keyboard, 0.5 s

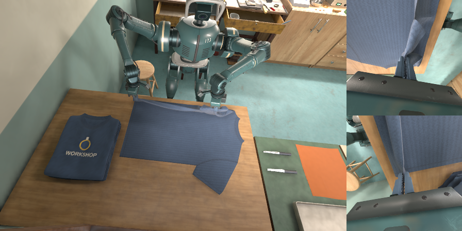R -173 791 621, -1 100 -1, -8 -1 -100, 4. L 290 723 519, 24 97 -1, 30 -6 95, 4. Base. Camera 1663, 6 84 54, 100 -7 0

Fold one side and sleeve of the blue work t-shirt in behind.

R> a1 f13 s12 x4 L> a2 f37 s29 i1 e6 j5 x1
